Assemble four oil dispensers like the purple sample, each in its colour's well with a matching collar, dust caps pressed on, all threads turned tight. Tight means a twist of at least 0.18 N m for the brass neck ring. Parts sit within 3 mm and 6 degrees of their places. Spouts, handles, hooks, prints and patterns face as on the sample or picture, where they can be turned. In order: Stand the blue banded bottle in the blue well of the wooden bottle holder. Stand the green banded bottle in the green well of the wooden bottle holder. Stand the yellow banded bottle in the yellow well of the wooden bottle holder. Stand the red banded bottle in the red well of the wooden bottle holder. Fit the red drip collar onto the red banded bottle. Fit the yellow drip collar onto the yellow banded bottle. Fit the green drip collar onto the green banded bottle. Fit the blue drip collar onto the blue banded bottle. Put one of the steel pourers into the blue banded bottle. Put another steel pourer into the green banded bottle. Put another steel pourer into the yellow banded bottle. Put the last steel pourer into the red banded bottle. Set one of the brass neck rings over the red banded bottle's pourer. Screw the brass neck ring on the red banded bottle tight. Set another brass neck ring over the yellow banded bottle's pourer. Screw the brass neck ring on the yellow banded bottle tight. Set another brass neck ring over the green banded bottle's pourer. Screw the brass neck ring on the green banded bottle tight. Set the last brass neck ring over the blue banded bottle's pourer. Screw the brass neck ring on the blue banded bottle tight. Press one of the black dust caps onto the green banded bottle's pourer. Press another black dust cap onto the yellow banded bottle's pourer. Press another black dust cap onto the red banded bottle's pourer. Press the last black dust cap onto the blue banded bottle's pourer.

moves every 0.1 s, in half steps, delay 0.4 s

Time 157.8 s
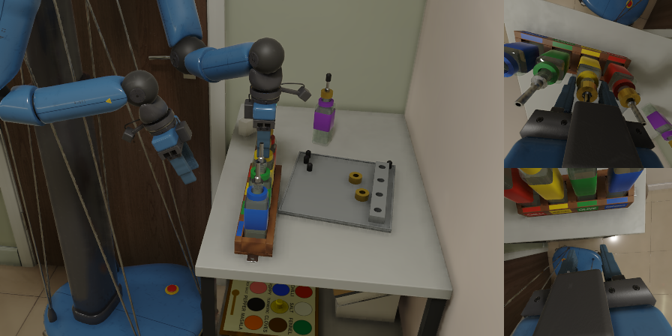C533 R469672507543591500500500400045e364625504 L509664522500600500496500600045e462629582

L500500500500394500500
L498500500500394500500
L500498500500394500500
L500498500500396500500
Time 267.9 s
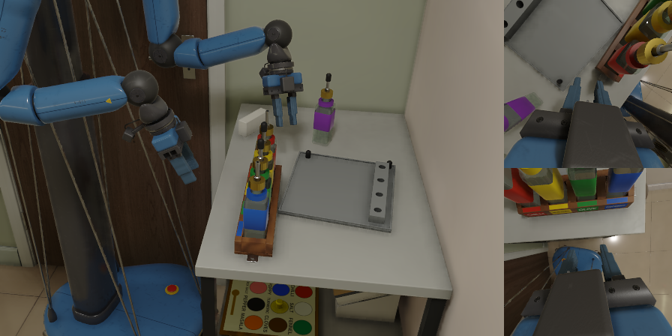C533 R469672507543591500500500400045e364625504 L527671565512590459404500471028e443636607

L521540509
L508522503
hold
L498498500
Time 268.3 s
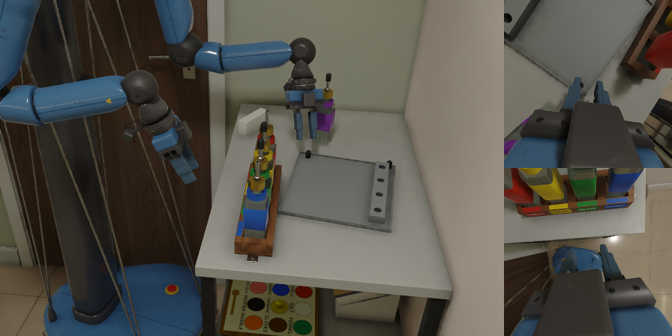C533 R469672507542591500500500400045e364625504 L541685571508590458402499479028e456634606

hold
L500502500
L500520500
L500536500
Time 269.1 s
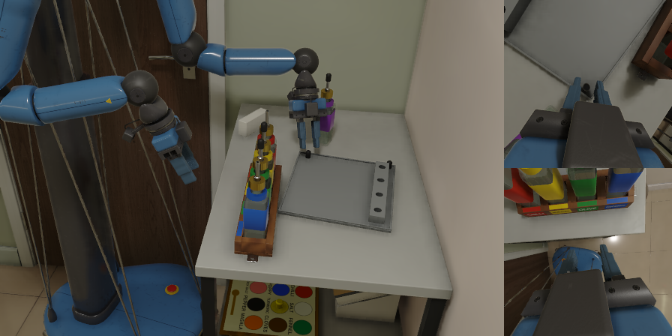C533 R469672507542591500500500400045e364625504 L543692572509591459402500479028e458634606

hold
L498500500500500500478
hold
hold
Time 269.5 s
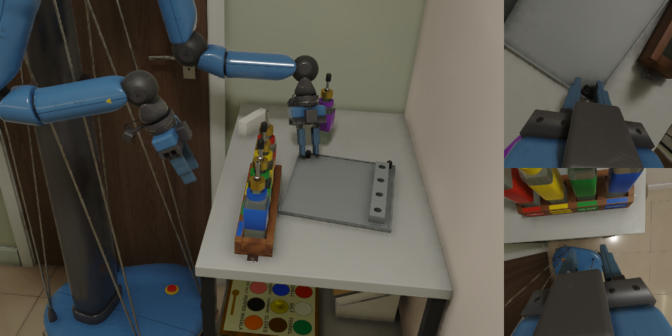C533 R469672507543591500500500400045e364625504 L543696572509591459402500480028e459634606

hold
hold
hold
hold
hold
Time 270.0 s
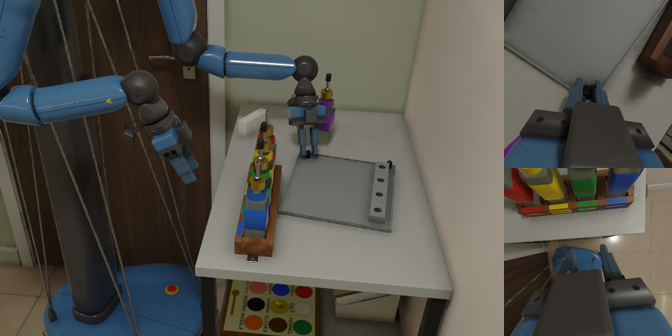C533 R469672507543591500500500400045e364625504 L543696572509591458402500480016e459634606

L500466500500496500500
L496432497500492500500
L488412486500488500500
L477400475500486502500
L467402465500486502500
L460408456500486500500
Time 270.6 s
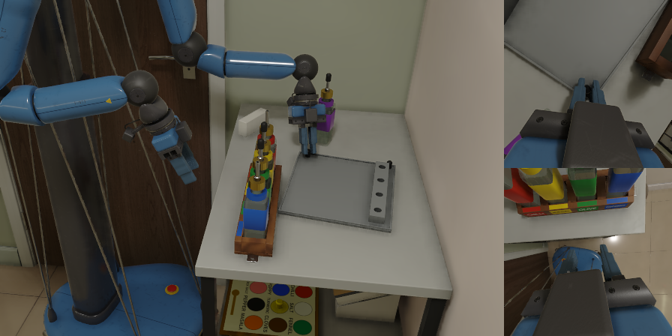C533 R469672507542591500500500400045e364625504 L543693572509591459402500479014e458634606

L453414449500484500500
L447422444500484502500
L442428439498486502500
L440432437498486500500
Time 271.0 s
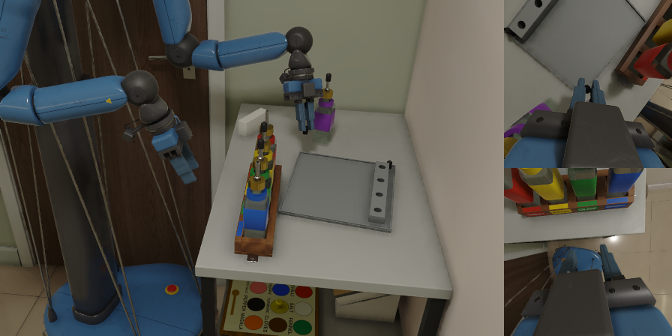C533 R469672507543591500500500400045e364625504 L538673567513591460405500469014e454635605

L440434437500484500500
L444440440500486502500
L454458451498490502500
L467478465498494502500
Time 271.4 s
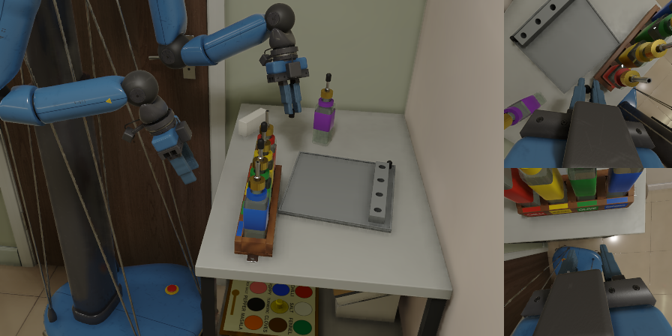C533 R469672507542591500499500400045e364625504 L527655555518591462409500458014e449635604

L482492481
L495498495500500500500
L500500500
hold
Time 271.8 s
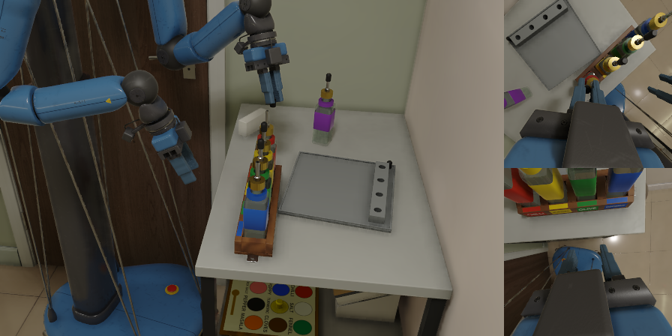C533 R469672507543591500499500400045e364625504 L515642542522591464414500448014e449635602

hold
L500506500
L500512500
L500514502
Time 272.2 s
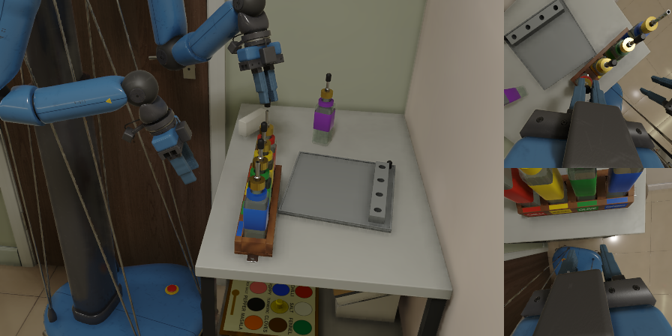C533 R469672507543591500500500400045e364625504 L512641540522591464415500447014e449635601

L500512502
L500510500
L500508500
L500506500
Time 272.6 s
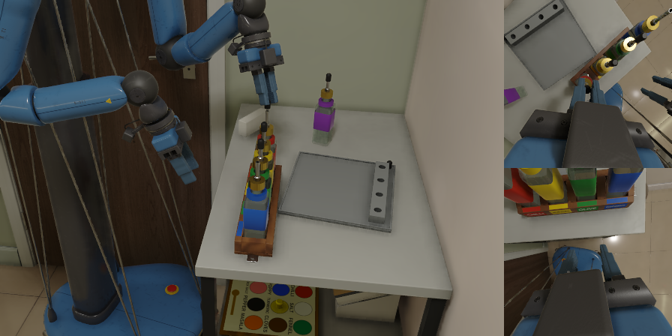C533 R469672507543591500500500400045e364625504 L512643540522591464415500447014e448635602

hold
hold
hold
L500506500
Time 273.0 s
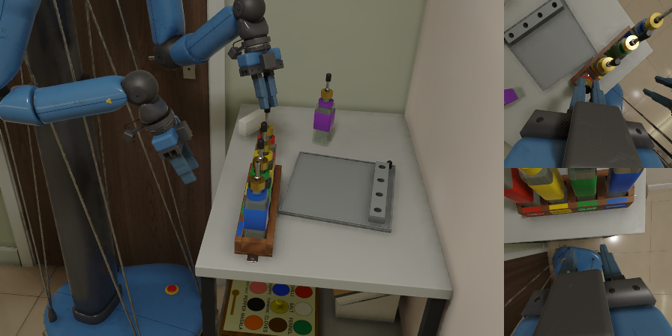C533 R469672507543591500500500400045e364625504 L512645540522591464415500447014e447635603

L500512500
L500514500
L500516498
L502520498
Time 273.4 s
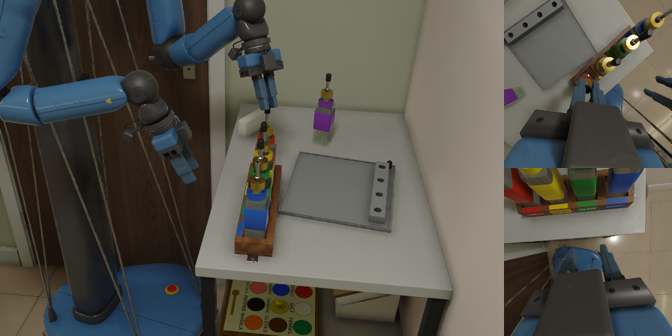C533 R469672507543591500500500400045e364625504 L512646540522591464415500447014e447635603

L503526496
L503528496
L503528496
hold
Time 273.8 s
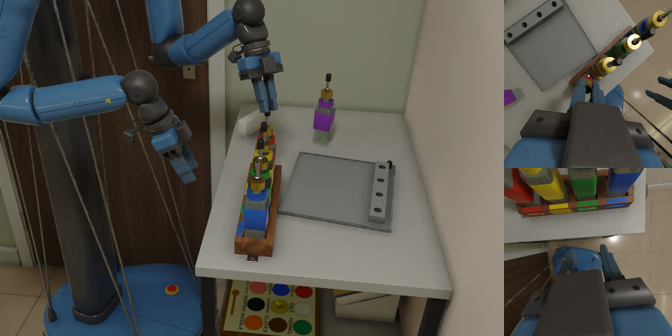C533 R468672507543590500500500400045e364625504 L512647540523590463415500447014e446635604

L502522498
L500512500
L500502502
L500492502
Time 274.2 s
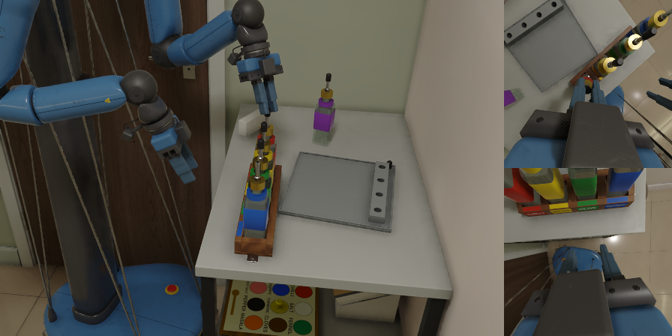C533 R468672507543590500500500400045e364625504 L513648539523590463415500447015e445635604

L500484502
L498484502
hold
hold
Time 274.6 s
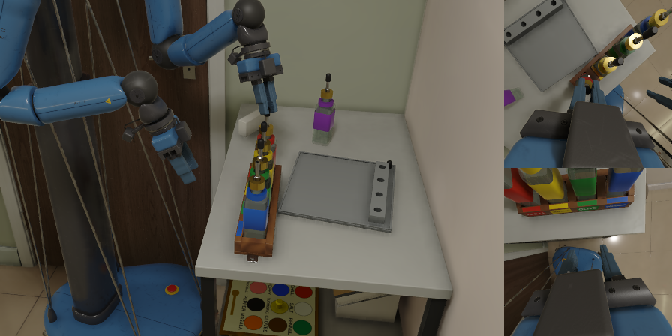C533 R469672507543591500499500400045e364625504 L513648540522590464415500447014e445635604

hold
hold
L500504500
L500510500
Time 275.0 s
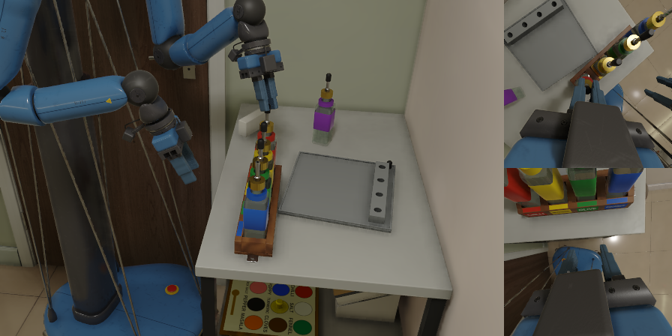C533 R469672507543591500500500400045e364625504 L512646540522590464415500447014e446635603

L500510502
L498504502500500500514
hold
L500500500
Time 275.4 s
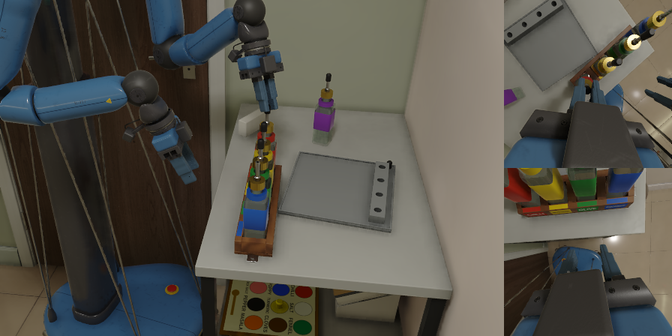C533 R469672507542591500500500400045e364625504 L513647540522591464415500447014e446635604

hold
hold
hold
hold
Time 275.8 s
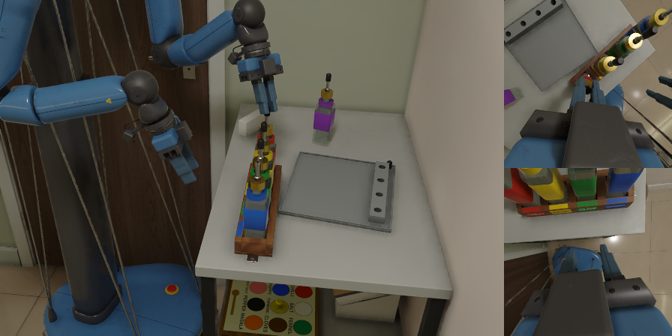C533 R469672507543591500500500400045e364625504 L512648540522590464415500447014e445635604

hold
L502476502494500497500
L505452507489500492500
L513446524483500490500
L520454543480500487500
L526470556478500487500
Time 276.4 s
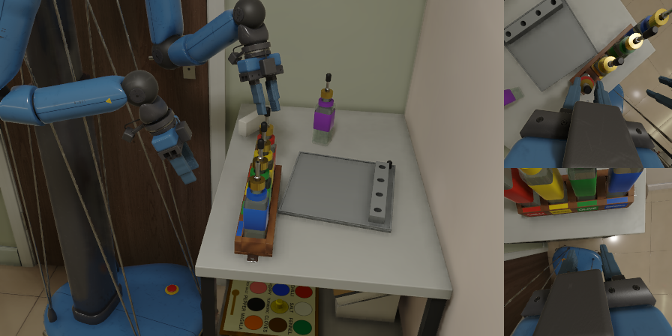C533 R469672507543591500500500400045e364625504 L512648540522591464415500447028e446635604

L528488562478500487500
L523496554485500490500
L517498537491498493500
L510500516
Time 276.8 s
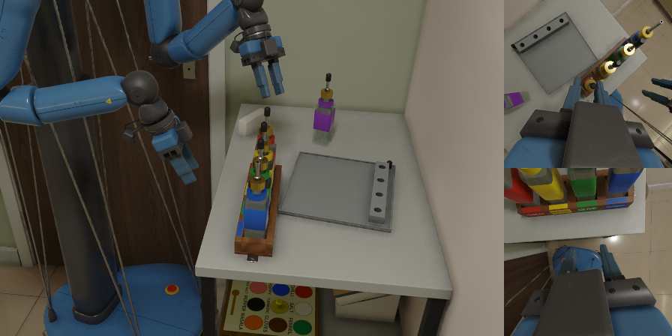C533 R469672507543591500500500400045e364625504 L515638545529584453415500448028e443635606

L502502502500500500500
hold
L500500500
B500500499
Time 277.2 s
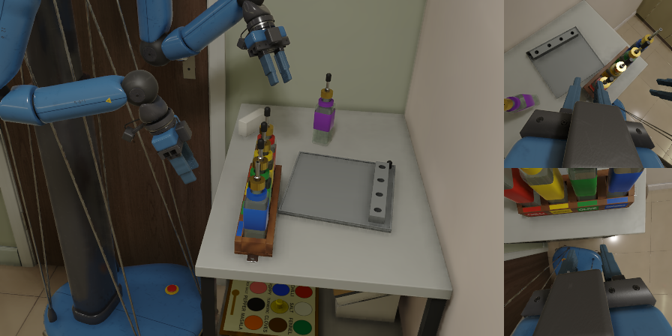C533 R469672507543590500500500400045e364625505 L520636557535574443415500447028e436635609

B500499493
B500496482
B499493469
B499491457
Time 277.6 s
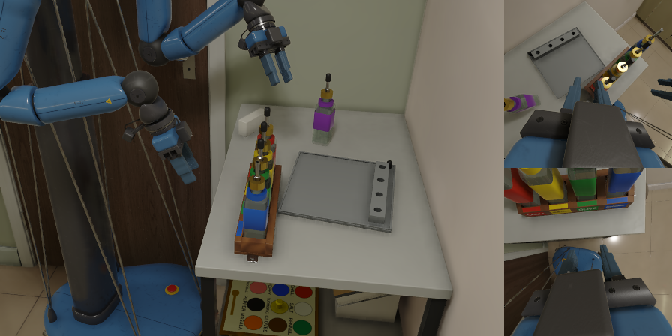C533 R469672507543591500499500400045e364625504 L521636557535574443415500447028e436635609

B498489447
B498487439
B498486433
B498486428
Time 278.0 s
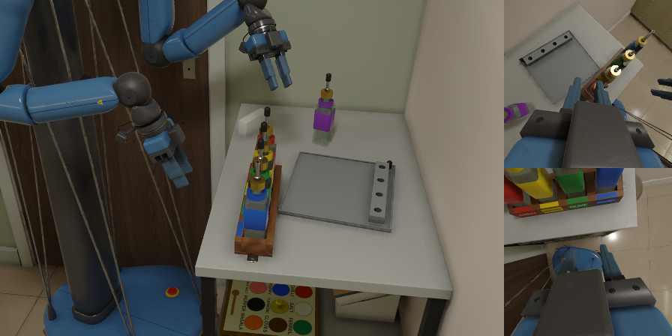C533 R464672501542591496492500400045e360625505 L519636547531574441411500454028e437635606

B497485427
B497485427
B498486431
B498487436
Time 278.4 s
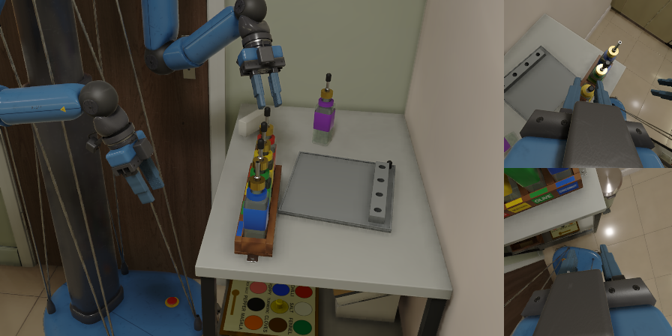C533 R447672485541591488473500404045e348625510 L511636519519574436404500472028e442635594

B498488443
B499490452
B500493464
B500496476
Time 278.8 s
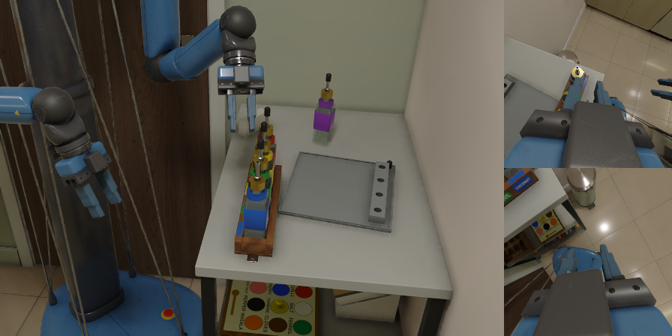C533 R426672472537591480453500412045e334625518 L495636491504575433400500494028e445635580

B499498488
hold
hold
hold
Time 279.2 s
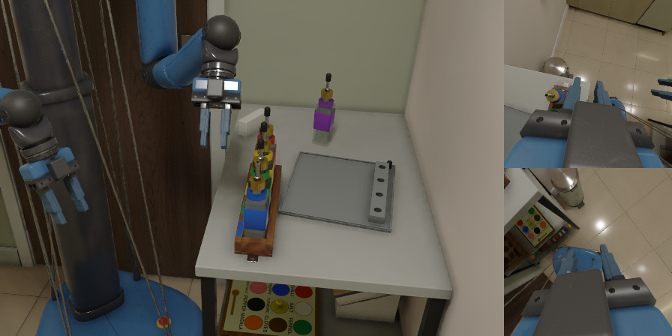C533 R411672466535590475441500419045e325625525 L482636476495575434400500507028e444635569

hold
hold
L517494511500490500500
L539492526502478499500
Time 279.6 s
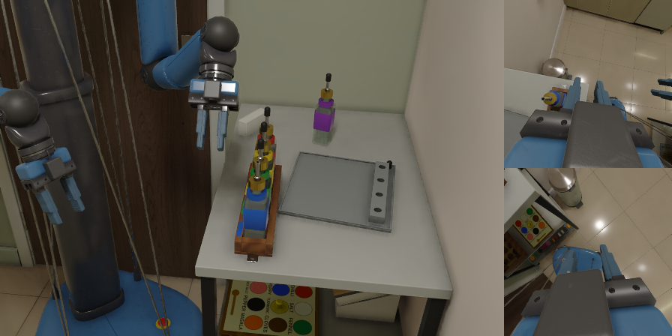C533 R410672466534590474440500420045e324625527 L482636476494574433400500508028e444635568

L557500538503470501500
L567510543503466501500
L571516548504464500500
L570518549504462500500
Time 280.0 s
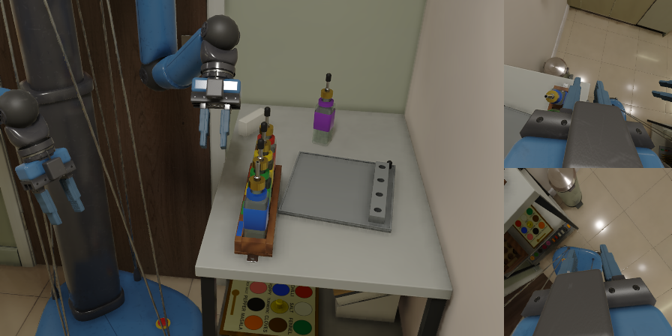C533 R410672466534591475440500420045e324625527 L484635477498575433400500503028e444635568

L569518547504462500500
L569518547504462500500
L570520549503462501500
L570520549503462501500
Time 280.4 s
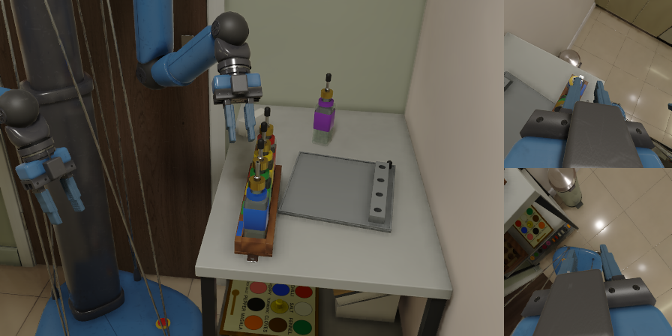C533 R410672466534591474440500420045e324625527 L499638487515576437403500477028e441635570

L570518549503462501500
L568520550504462503500
L567520548504462503500
L567518548503462501500
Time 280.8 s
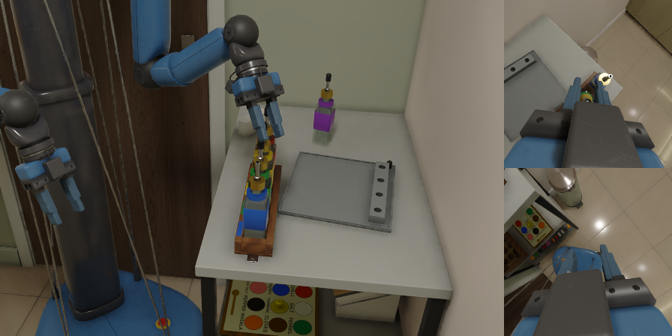C533 R410672466534591474440500420045e324625527 L514642498531578446414500450028e439635570

L566520551503462501500
L566520551504462503500
L566518551504462503500
L566520551502462504500
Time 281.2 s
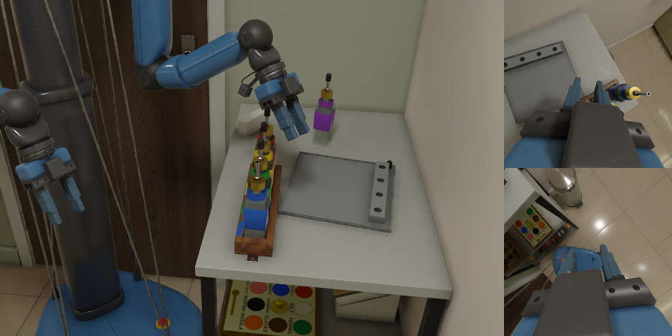C533 R410672466534591474440500420045e324625527 L530646509544580458432499427028e441635567

L563522550501462502500
L563520550503464501500
L563520550502464504500
L562522548502462504500
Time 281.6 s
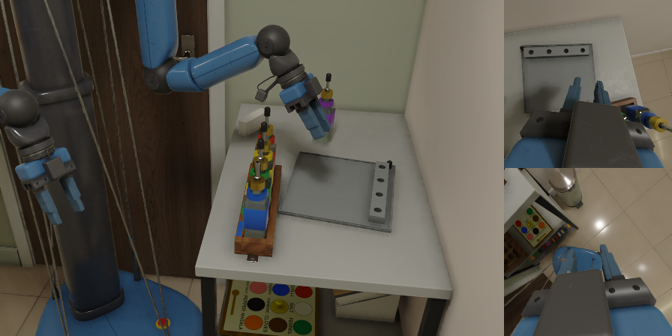C533 R410672466534590474440500420045e324625527 L545651520552581474456500410028e446636564

L561524549501462502500
L561526549499462503500
L560526547499464503500
L558526548502464504500
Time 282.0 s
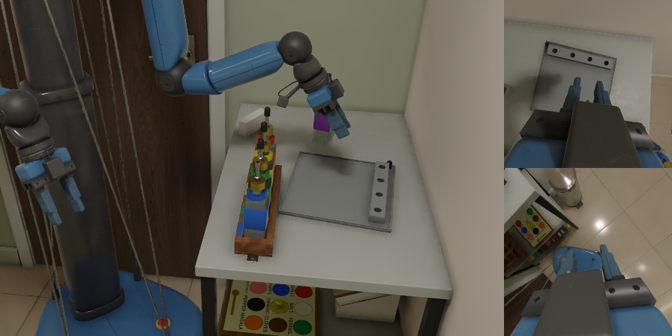C533 R410672466534590474440500420045e324625527 L559656531555583490483500401028e455635561

L558530548502462504500
L557532546499462503500
L556534545499464503500
L554536546499464503500
